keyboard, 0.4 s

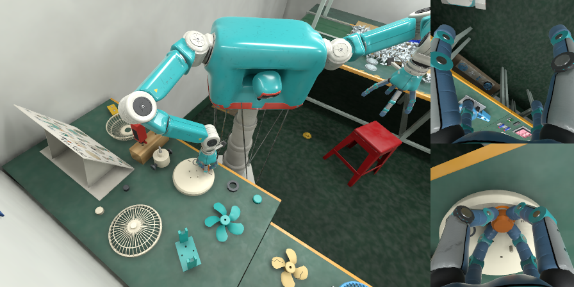R 27 863 552, 0 100 -2, -12 -2 -99, 17, tips 0 -15 122, 16 0 122, 0 16 122, -15 0 122. L 645 474 607, 0 100 1, 55 0 84, 126, tips 0 73 123, 73 0 123, 0 -73 123, -73 0 123. Base. Camera 901, 6 78 63, 100 -8 0

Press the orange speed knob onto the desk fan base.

R> r12 x15
